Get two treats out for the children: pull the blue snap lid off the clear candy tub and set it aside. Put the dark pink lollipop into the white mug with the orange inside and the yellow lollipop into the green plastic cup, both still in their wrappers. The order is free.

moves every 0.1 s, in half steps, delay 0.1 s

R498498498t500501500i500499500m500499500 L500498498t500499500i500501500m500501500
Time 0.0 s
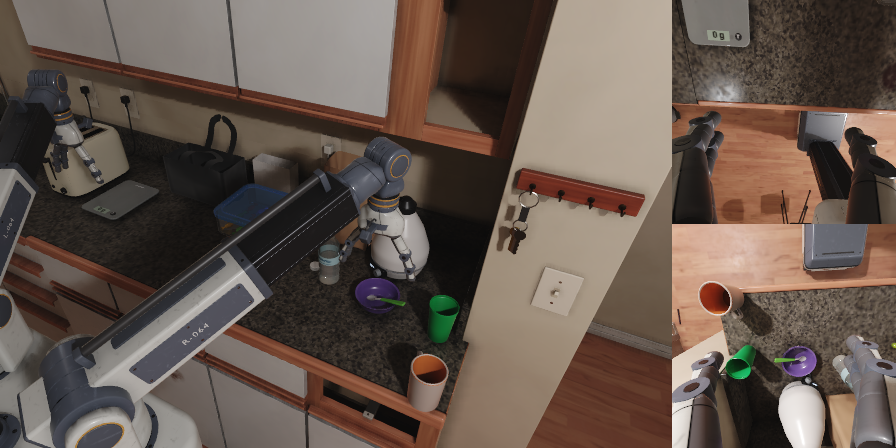C536 R528651429500600501410500544126t500425646i512574647m488574647e509599415 L330652520500600500590500456126t500575645i512426647m488426647e332600496

R481508510506512503500t500503501i500498501m500498501 L519506496502510496500t500491500i500509500m500509500
R450526526513534506500t500514504i500489503m500489503 L551518495509528491500t500488500i500512500m500512500
R428540539519548509500t500505502i500496501m500496501 L573528493514542486500t500489500i500511500m500511500
R422544544523552511500t500514504i500489503m500489503 L581530494514544484500t500492500i500511500m500511500
R426544545525552513500t500498499i500502499m500502499 L581530494514544486500t500493500i500511500m500511500
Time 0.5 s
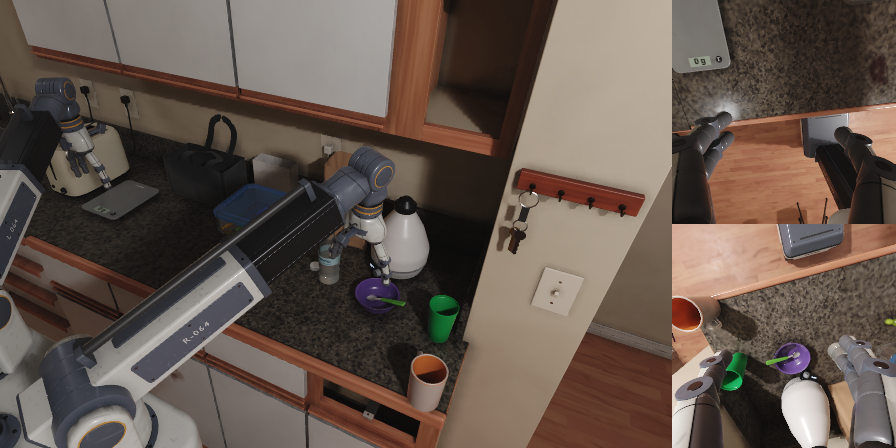C536 R520655434498600508420493560116t500434648i512567649m488567649e502604415 L339656519505600505581498442109t500564646i512437647m488437647e336603492

R428544545524552515500t500508501i500494501m500494501 L579530494516544486500t500494500i500511500m500511500
R431542548524550519500t500495498i500503499m500503499 L579530494518544486500t500494500i500511500m500511500
R435542550524548519500t500505500i500495500m500495500 L579530494520542484500t500494500i500511500m500511500
R441542551523548521500t500490496i500507497m500507497 L579528494522542485500t500493500i500511500m500511500
R443542551523548525500t500492497 L577530494522542487500t500492500i500511500m500511500
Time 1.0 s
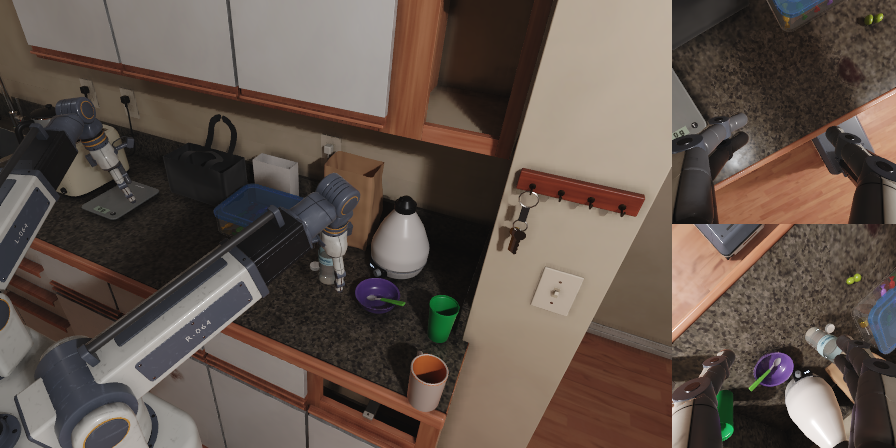C536 R500668448493594533461467586108t500438649i512563649m488563649e488616413 L363665518523596515550502413081t500553646i512455647m488455647e346612486

R447542554525546527500i500507498m500507498 L577530496524540487500t500491500i500512500m500512500
R448542556524544529500 L579530494526540487500t500491500i500512500m500512500
R450542558524542531500 L577530494526540487500t500491500i500512500m500512500
R454542559522542531500 L577528494528538489500t500491500i500513500m500513500
R458544561522540533500 L577528496530536490500t500489500i500511500m500507500
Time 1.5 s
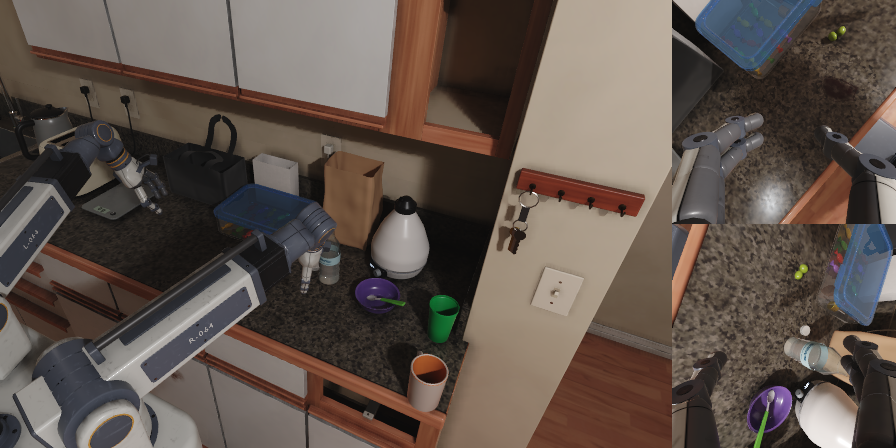C536 R487679464487583555507445584124t500429646i512570647m488570647e478631412 L383673517539589523517518403052t500540646i512472647m488472647e354622479

R460544563523538537500 L577530494532536490500t500488500i500506500m500506500
R461544566523538539500 L577530494534536490500t500487500i500504500m500504500
R465544568521536539500 L577530494533536492500t500493499m500502499
R467544570519534541500 L577530494533534492500t500491497i500508497m500509497
R470544573519532543500 L579530494535532492500t500495500i500500499m500501500
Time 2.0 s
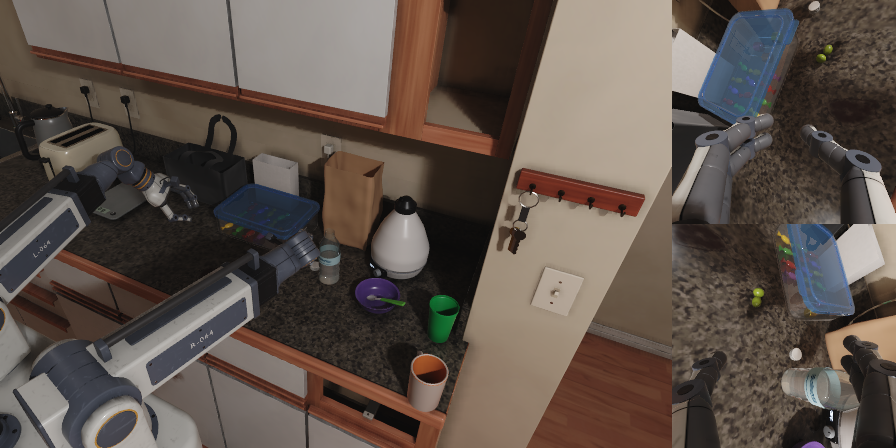C536 R478691481484566574551442563124t500429646i512570647m488570647e472648416 L404681517554578532489544411027t500525646i512481647m488480646e362634473

R472544575518530545500 L579530494537532495500t500493498i500504498m500505499
R476544580518530547500 L579530494539530495500t500486495i500508497m500509497
R479546582518528549500 L579530496539530497500t500500501i500497501m500498501
R481546584516526548500 L579530494539528497500i500495502
R483546587516524550500 L581530494541528497500
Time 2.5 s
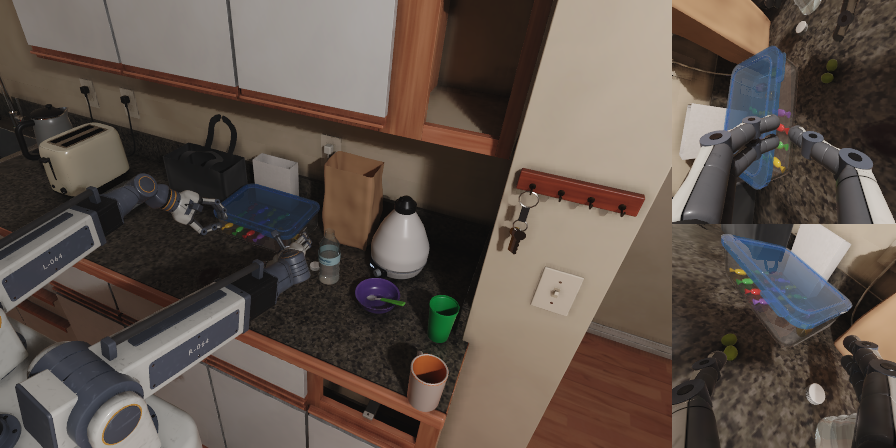C536 R471702502482546587585463538124t500429646i512570647m488570647e469666427 L424689516567564539470570436012t500515643i512486645m488486645e373647469

R483546588516522550500 L581532494543526497500t500503501
R487536567511516538500 L581532496542526499500
R496516532506508519500 L581532494542526501500
L559522494532518500500
R500496498 L529510496516508500500
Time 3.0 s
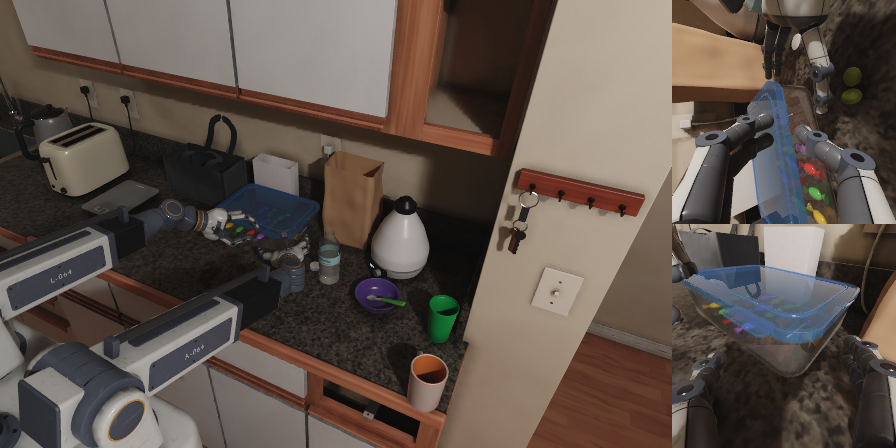C536 R469710517482533593597489523124t500429646i512570647m488570647e467682440 L446697515576549543459587473022t500520646i512481647m488481647e385661468

L504498499
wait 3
R498496498
R498494498 L499494496
R498492498
R498494498
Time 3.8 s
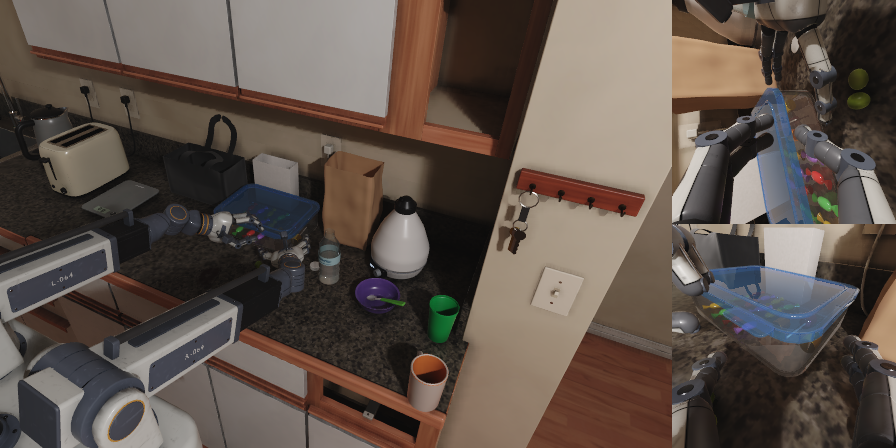C536 R469710517482533593597489523124t500429646i512570647m488570647e468682440 L447698515577547543459588477022t500520646i512481647m488481647e388663467

hold
hold
R496506516t500501500 L505510507500502500500t500499500m500501500
R492514533500502500500t500507501i500496501m500496501 L510522513t500495499i500504499m500504499
R488518545t500502500i500497500m500497500 L520524517500502500500t500498500i500502500m500502500
R489516541t500507502i500495502m500495502 L526516515t500494498i500505499m500505499
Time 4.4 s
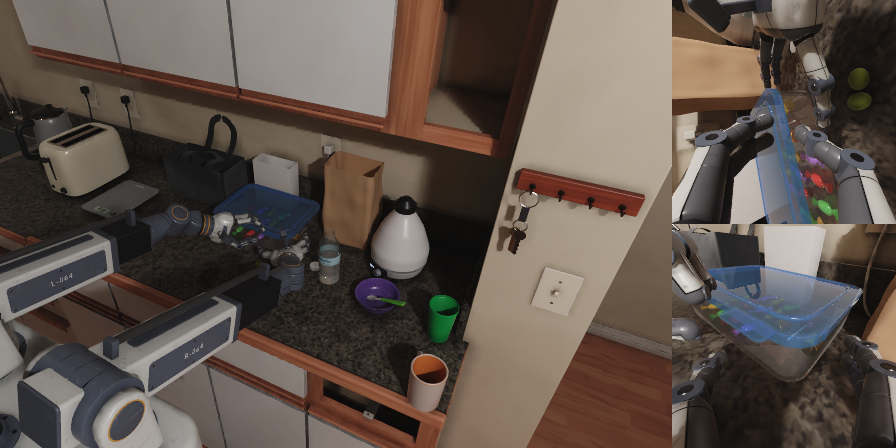C536 R468711521482533593597489523122t500431646i512570647m488570647e467683443 L448700516577547542459588477020t500519645i512482646m488482647e389665469

R493510525t500498500i500501500m500501500 L533506512t500501500i500500501m500499500
Rt500498499i500501499m500501499 L533502510m500499500
Rm500501499 L522498505t500502501
L508496501
L500496498
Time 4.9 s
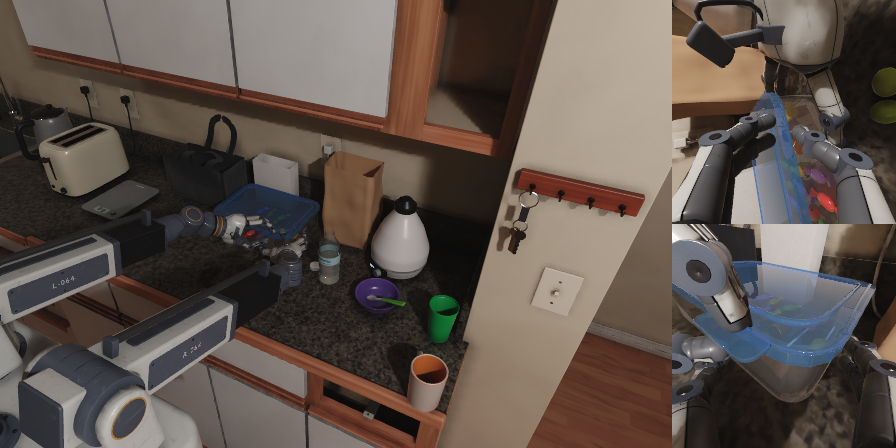C536 R467714526483533593597489522119t500432646i512568647m488567647e466686449 L456703519577547542458588477017t500517645i512483647m488484646e395668473

hold
Lt500496500i500505499m500504500
Lt500495500i500506499
Lt500495500i500506500m500505500
Lt500495500i500505500m500505500
Lt500495500i500505500m500505500
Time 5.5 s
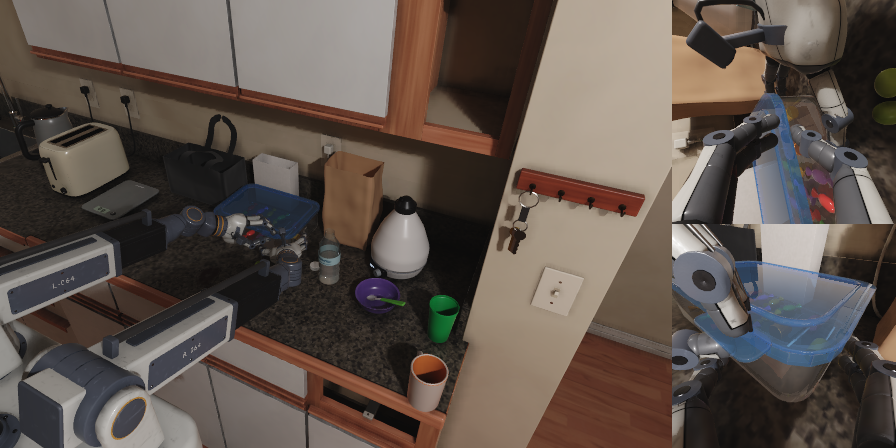C536 R467714526483533593597489522120t500431645i512568646m488567647e466686449 L456703519577547542458588477009t500513645i512488646m488487646e395668473

Lt500501500i500505500m500505500
Lt500501500i500501500m500505500
Lt500492497i500505498m500504498
Lt500479490i500514493m500512494
Lt500469481i500522487m500521488
Lt500469480i500525486m500523487
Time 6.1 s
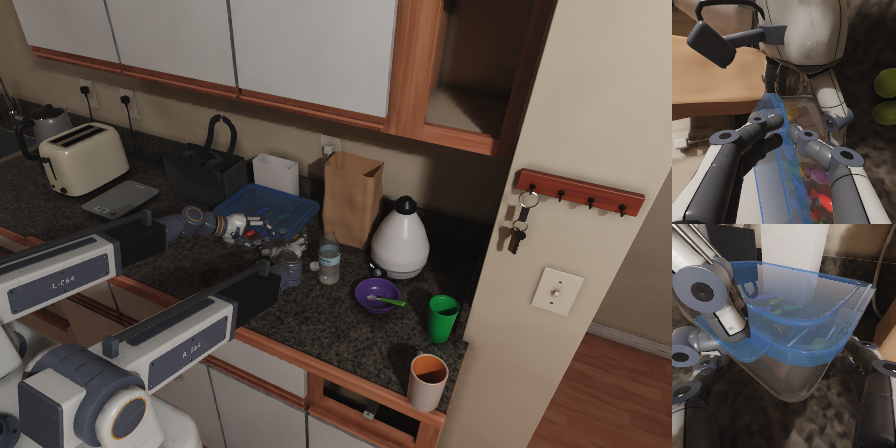C536 R467714526483533593597489522120t500431645i512568646m488567647e466686449 L456703519577547542458588477001t500510645i512492647m488492646e395668473

Lm500523487
hold
hold
hold
R496498498t500505500i500495500m500496500 L498496488
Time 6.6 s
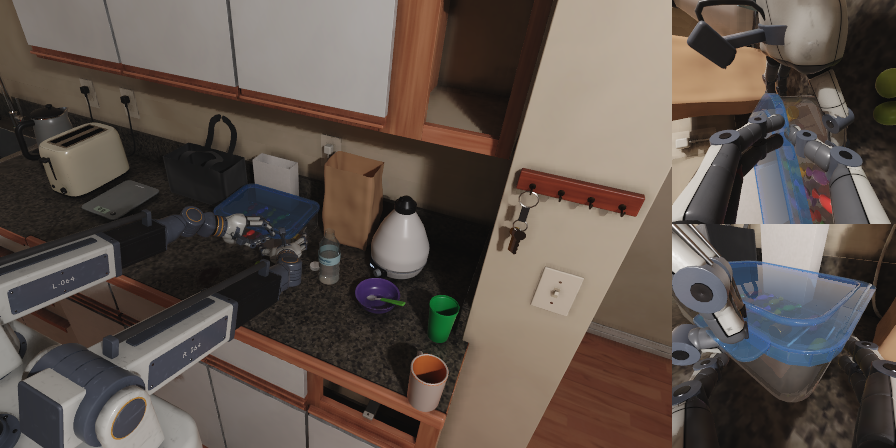C536 R467714526483533593597489522120t500431645i512568646m488567647e466686449 L456702519578547542459588478000t500509645i512493646m488492646e395668473

R497498496t500506500i500494500 L497496475
R495498493i500499500m500496499 L496496467
R495498493t500499501m500496500 L498496467
Rt500507503i500493502m500497501 L498494466
R498502504 L500490468
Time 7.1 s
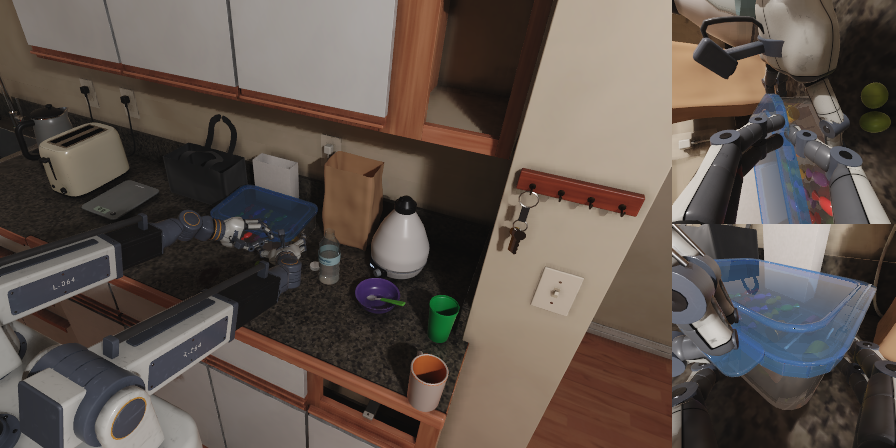C536 R466714525482533593597489523117t500430644i512568646m488562647e466686447 L455702515577546543459589478000t500509645i512493646m488493646e394668469

R499504506t500511503i500492502 L502486472
R499508508500504498500t500511503i500492502 L501482476
L501476476
R497504510 L501480480
L502482484
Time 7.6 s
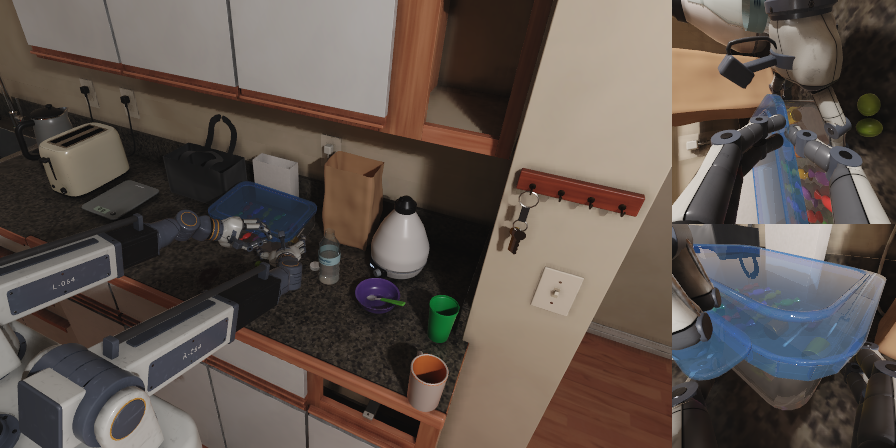C536 R466715524481533593597489524118t500429644i512567646m488561648e466687447 L455699512577546543459589478000t500509645i512494646m488493646e394665465

R498504512 L502482486
R501502510 L500480502498502500500
R501504510 L500478516500502498500
L499480526501500496500
R501502506 L497484526
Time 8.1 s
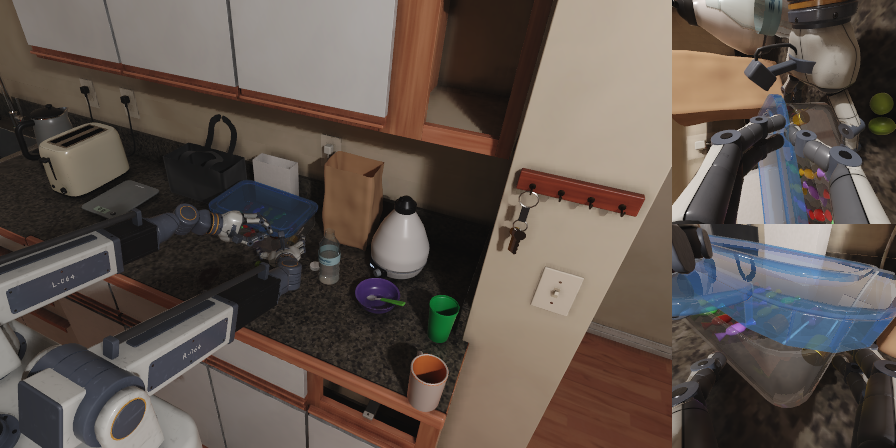C536 R466716525482533593597489523116t500430644i512566646m488561648e466687447 L456694513579545542460589479000t500509645i512494646m488493646e394662466

L496490516500500498500
R500500500t500508502
hold
R500498500i500494501 L498496498
R500496498t500505501i500495501 L498494498502500498500
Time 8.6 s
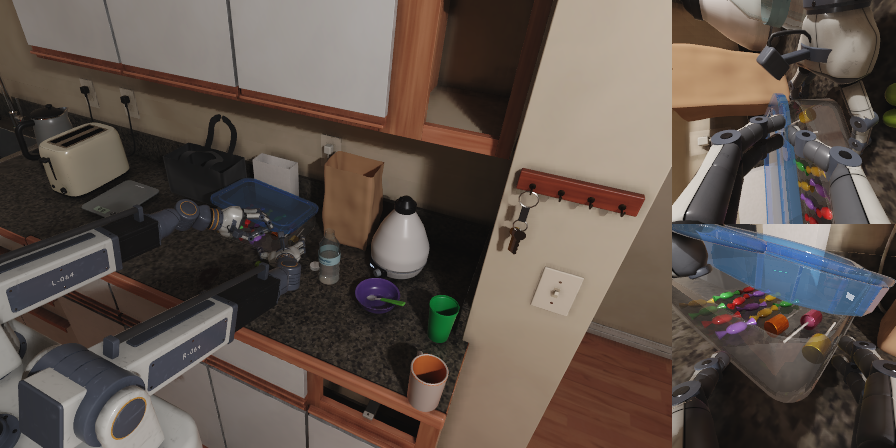C536 R466716525482533593597489522113t500433645i512564646m488561648e465688448 L456693516579544542462590479000t500508645i512494646m488493646e394662470

R504488482t500502500i500499500 L497486496507500491500
R506478467t500499500i500501500m500501500 L493476495512500481500
R508470455t500496500i500504500m500503500 L491470495515500476500
R508472455i500506500m500506500 L490470497515500474500
R504482470i500504500m500506499 L492480499
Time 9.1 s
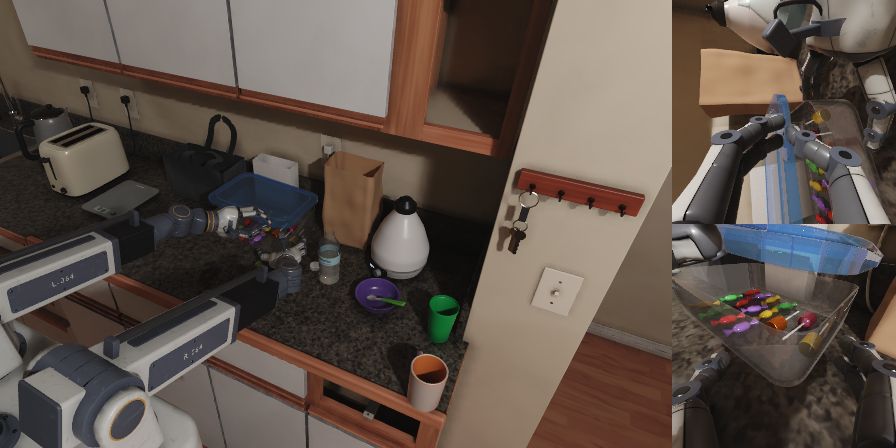C536 R467713520483533593597489522114t500432645i512565647m488562648e466685442 L455690516583533545471595484000t500508644i512494646m488493646e391664468

R502492488 L496490499505500493500
R500496498m500502499
hold
R500496498t500506500i500496500m500497500 L493496493
R505488491t500513500i500488500m500488500 L459498473502510500500
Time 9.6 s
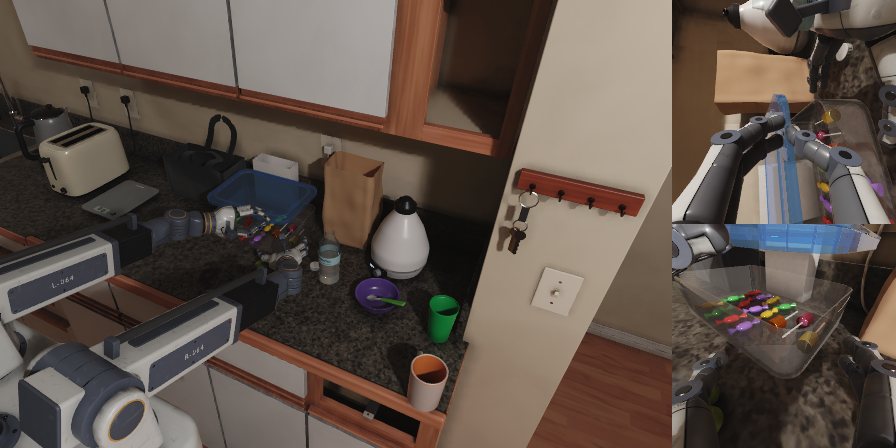C536 R468711516483533593597489522121t500430645i512569647m488567647e466683439 L454687516586524546479597488000t500508644i512494646m488493646e389666467

R510480483t500512500i500488500 L424500450506520499500
R511476479t500509500i500488500m500489500 L399502439506526499500
R513476479t500505500i500488500m500489500 L395502440504528499500
R513476479t500504500i500488500m500489500 L392502448502530500500t500472482i500524486m500523487
R515476480t500505500i500488500m500489500 L391504452502532500500
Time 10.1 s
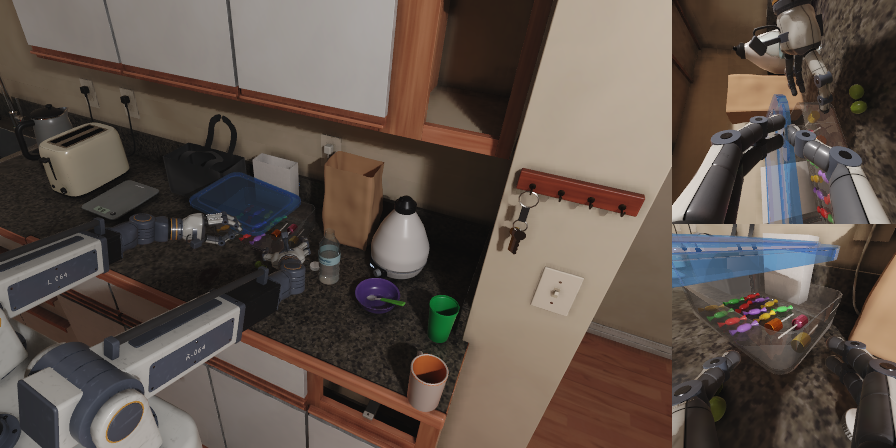C536 R471707512483533593597489522089t500445646i512551647m488551647e468680436 L434688503593522530478597495000t500508644i512494646m488493646e371667463

R512474483500502502500t500507500i500488500m500488500 L388504459502530500500
R509472491496504501500t500508500i500488500m500488500 L385502467500526500500
R501466508489510505500t500509500i500488500m500488500 L384502475500520502500
R493462525483516508500t500509500i500489500m500489500 L383502481500516502500
R487458539478524511500t500509500i500495500m500495500 L382502489
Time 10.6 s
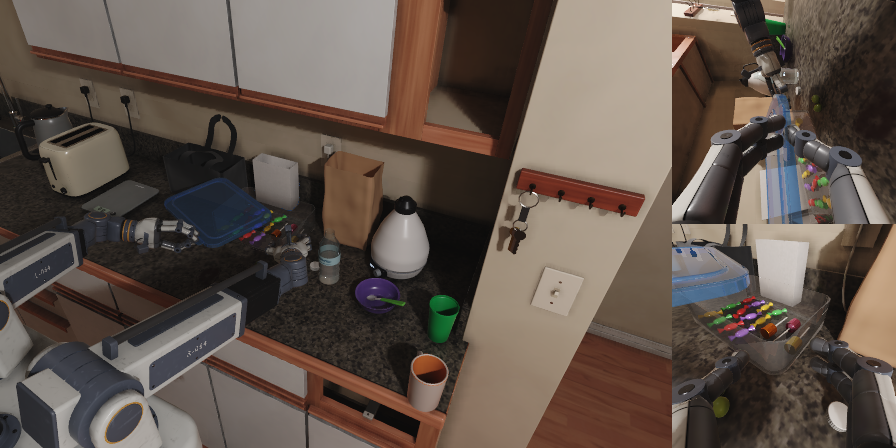C536 R473700511486537592598492518062t500455646i512533647m488534647e468673434 L406689494597523510477597500000t500508644i512494646m488493646e347668464

R484460544478528511500t500511500i500496500m500495500 L379504497500502500500
R484464546478530511500t500512500 L381504503502494500500
R484468546478530511500t500507499i500492499m500492499 L382504509500488500500
R486474547478530511500t500503500i500499500m500499500 L385504513500482500500
R486480547478532511500t500502500 L391508516500480502500
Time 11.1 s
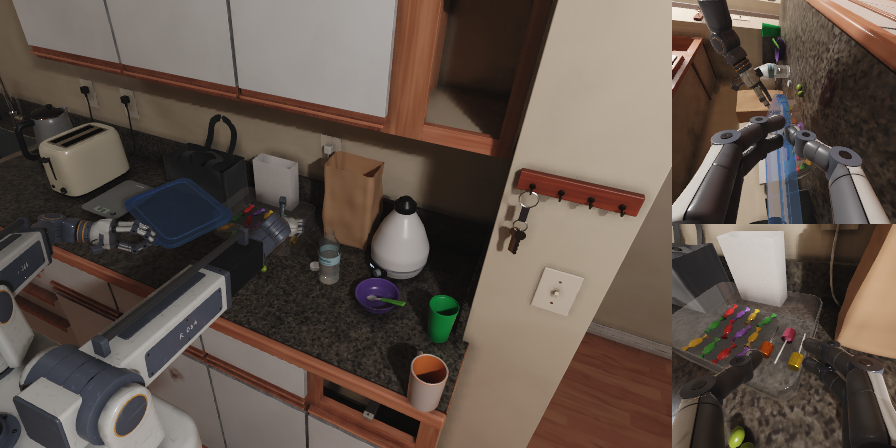C536 R469692523503554584600504494040t500469645i512526646m488526647e458658447 L376690495597522514478597499000t500508644i512494646m488493646e324669464

R486486545481534510500 L420524512498484504500
R486488545481534508500 L453542508495490505500
R486494545483534508500 L481558504493496505500
R486498547485534508500 L494566501493498507500
R486506545485534508500 L500568500493500509500
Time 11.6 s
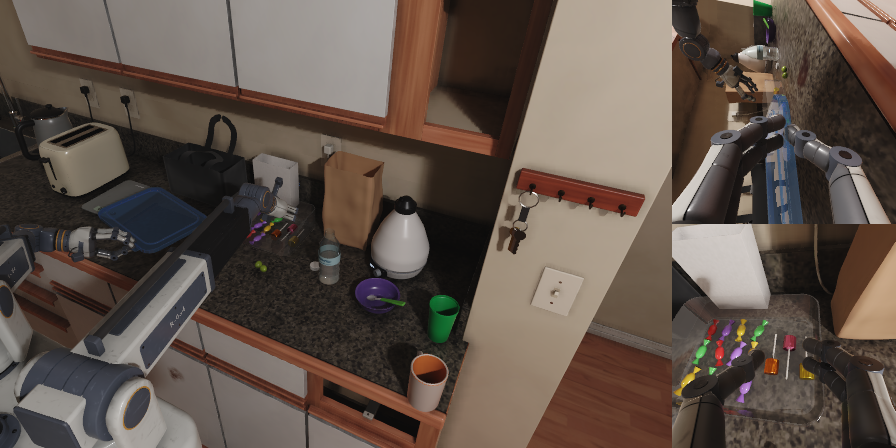C536 R466690534520568571593508466040t500471646i512527647m488527647e448649465 L361700498594526522475597493000t500508644i512494646m488493646e312674462

R488514543487534508500 L500562498493500509500
R495536536491524505500 L500540498
R501554526496514501500 L500514498498500502500
R502542512
R502516502
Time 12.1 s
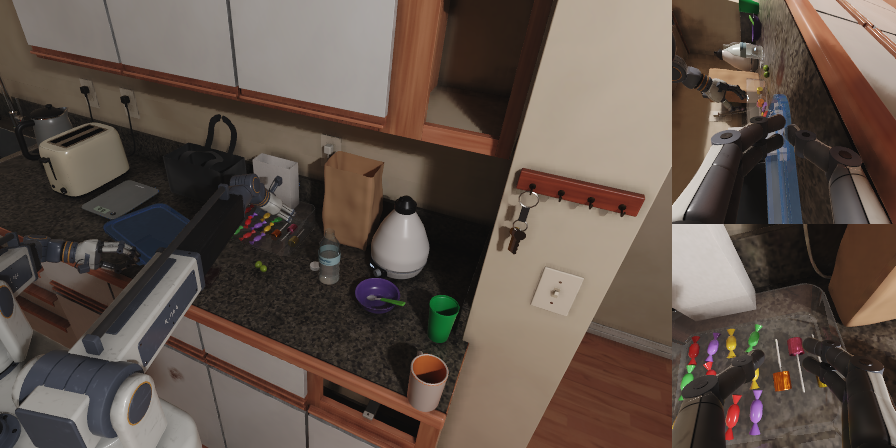C536 R465699544530574560584509446040t500471646i512528647m488527647e441651482 L361712498593531521471595489000t500508644i512494646m488493646e312682463

hold
R501498496 Lt500472483i500525485
hold
hold
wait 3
Rt500517501i500513500m500514500
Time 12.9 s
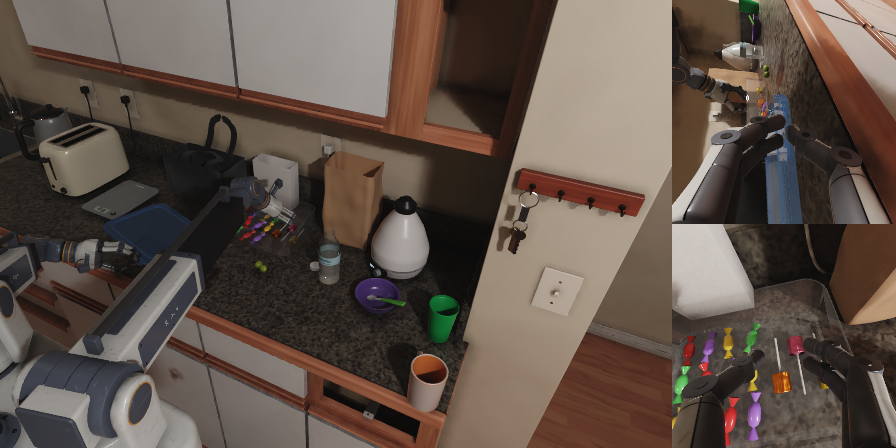C536 R465700544530574560584509446040t500471646i512528647m488527647e441654483 L361711498593531521471595489000t500508644i512494646m488493646e312682463

Rt500518500
Rt500519499
Ri500505500
R502498496
hold
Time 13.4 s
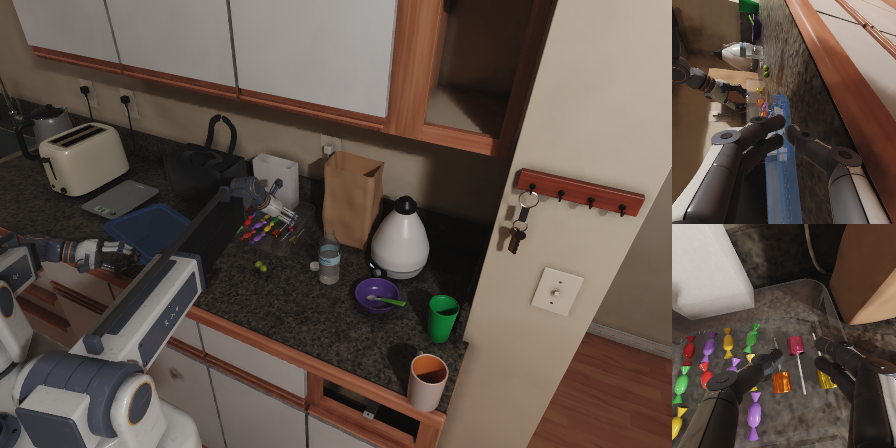C536 R465700544530574560584509446032t500491645i512540647m488541647e441654483 L361711498593531521471595489000t500508644i512494646m488493646e312682463

hold
hold
hold
R504522513498496498500 L500500498498500514500t500485493i500513493m500512494
R507546527497492496500 L498502498494500528500t500499500i500501500m500501500
R510558532497492494500 L498500498494500533500t500502500i500499500m500499500
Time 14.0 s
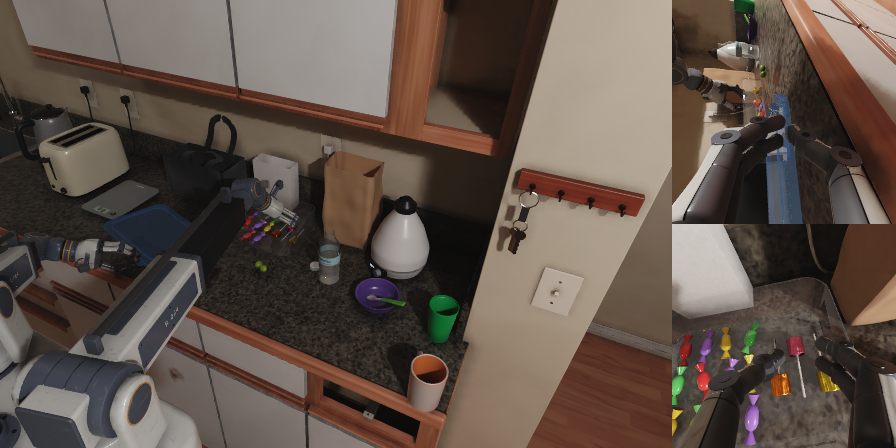C536 R465703546530574560585508448031t500493645i512540647m488541647e441655484 L361712498591537520465593487000t500508645i512493646m488493646e312681463

R509550525499494496500 L498502498493502535500t500502500i500498500m500497500
R508544515 L499502496491502535500t500502499i500497500m500496500
R507536511 L501502496491500535500i500497500
R503522504 L500502498494500533500t500501499i500497500
R500506500 L498502498494500533500
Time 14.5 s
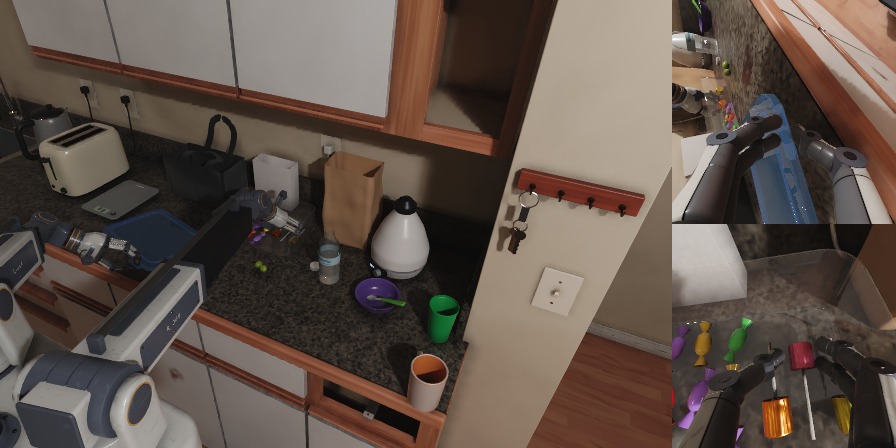C536 R467715551530574560587505451031t500493645i512540647m488541647e444666490 L360714498575564516439577482007t500513645i512490646m488489646e319669464

L498504498493500535500t500500499i500498500
L500502498492500533500t500499499
L500500498495500522500
Lt500496498
Lt500495498m500501499
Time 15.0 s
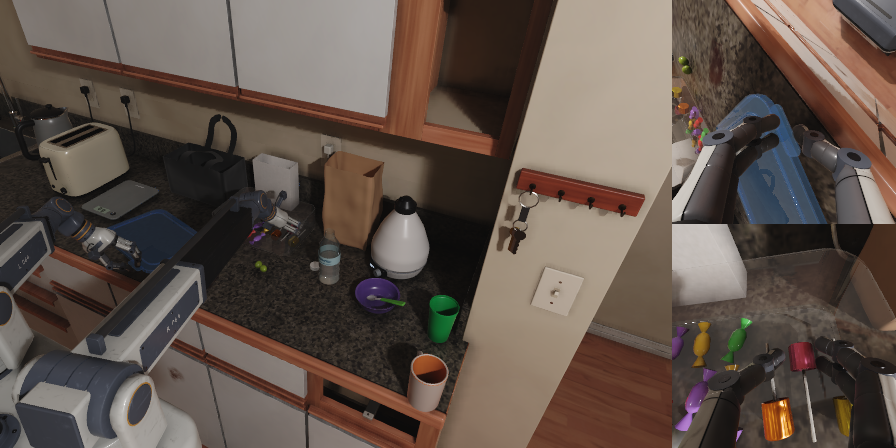C536 R467715551530574560587504451031t500493645i512540647m488541646e444667491 L360715497558580512422559479013t500517646i512487646m488487646e327661466

Lt500494497i500501500
Lt500494497
Lt500493497
L500500500t500497499m500501500
Lt500495498i500503499m500503499
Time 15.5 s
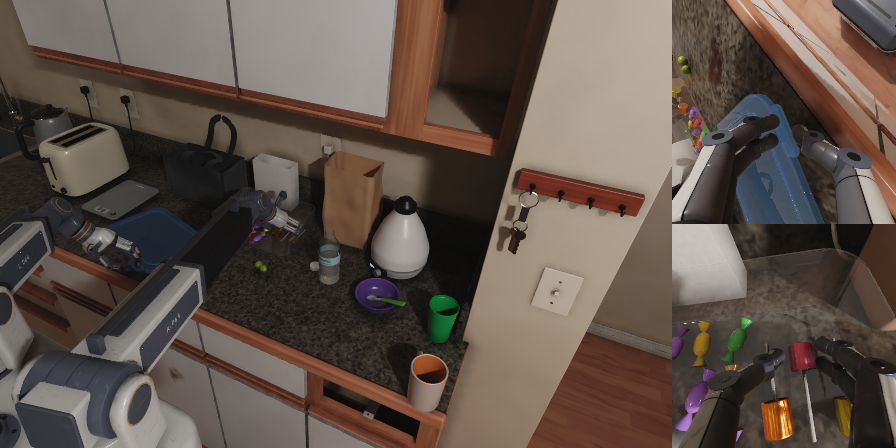C536 R467715551530574560587504451031t500493645i512540647m488541646e443667491 L360715497558580512423559479012t500516645i512487646m488487646e327661465

Lt500492497i500505498m500506498
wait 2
Rt500505497i500494500m500498500
hold
Ri500494499
Ri500494500m500499500
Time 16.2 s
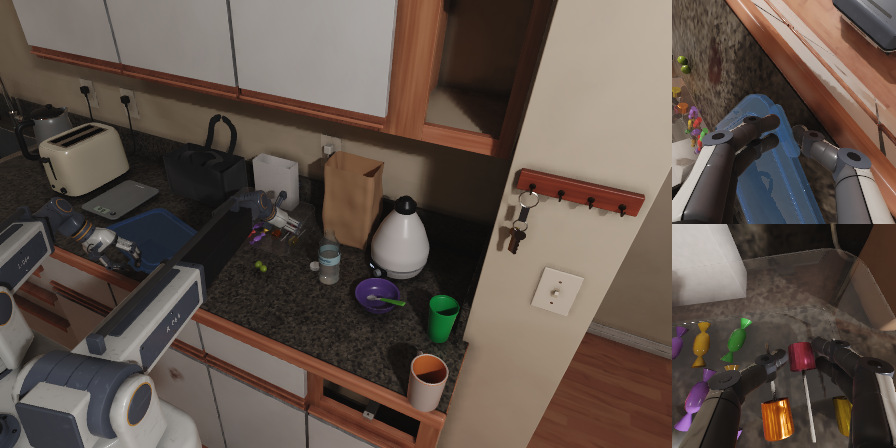C536 R468715551530574560587504451025t500497643i512536647m488541646e444667491 L360715498558580512423560479012t500516645i512488646m488487646e327661466

Ri500495500
Ri500495500
Ri500495499
Rt500500501i500494500
Ri500494499
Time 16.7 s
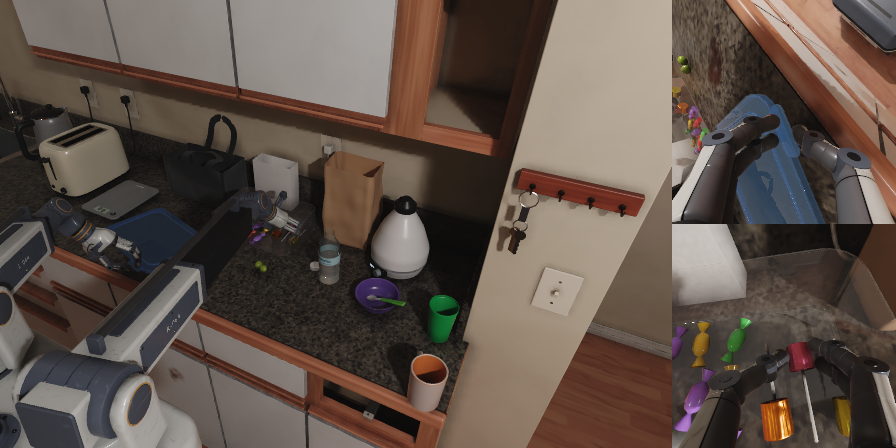C536 R468715551530574560587504451023t500497642i512532647m488541646e444667491 L360715498558580512423560479012t500516645i512488646m488487646e327661466

Rt500501501i500494499
Rt500502500i500493499
hold
L500498498499502504500t500494498i500504499m500504499
R498500498 L498498498496502516500t500498500i500501500m500501500
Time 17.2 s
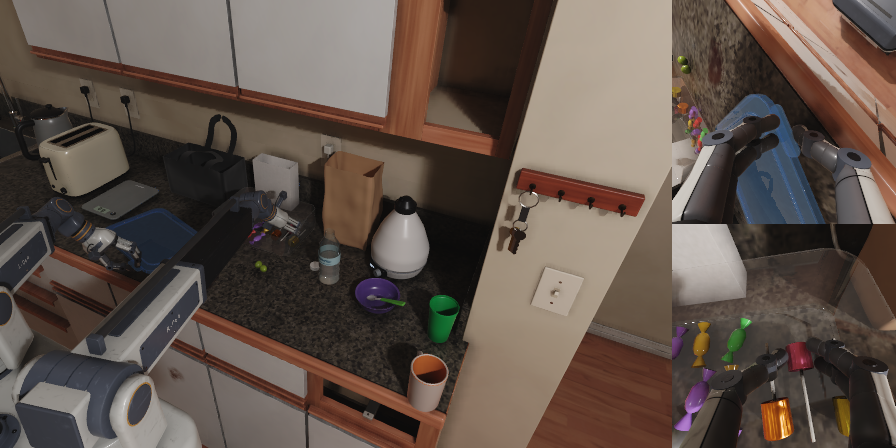C536 R468715551530574560587504451023t500496644i512531647m488540646e444667490 L360715497558580512423560479012t500516645i512488646m488487646e327661466

R498496498 L496498498492500527500t500501500i500499500m500499500
R500492498t500502497 L496498498491500535500t500501499i500498500m500498500
R500486498t500501497 L496496498491502535500t500502499i500496500m500496500
R499472496i500495499 L496480498492502527500t500502499i500495500m500495500
R495460493t500501499i500498500 L498464498496500518500t500504499i500491500m500492500
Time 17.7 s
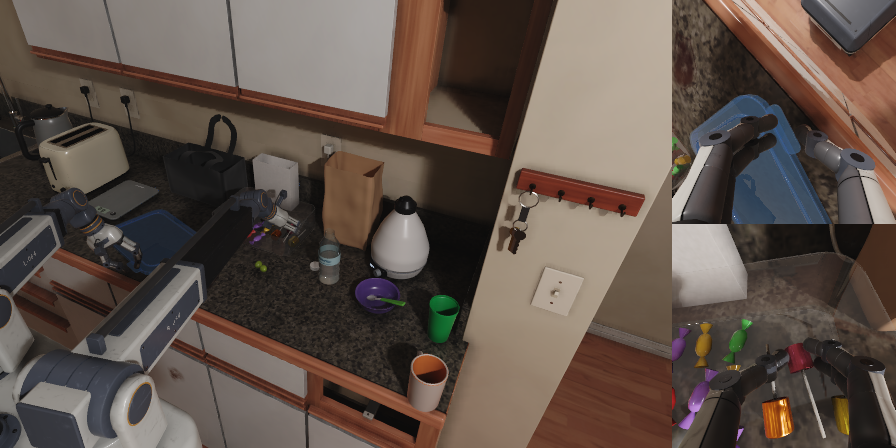C536 R468714551530575560587505451019t500497642i512527646m488540646e444666490 L358716497538592506411538477019t500520646i512485646m488484646e335656468

R494448487 L498448498i500493501
R492442483 L501440496t500502500m500496501
R490436481 L501434496
R490438481 L500438498
R494458485t500500501 L500460498
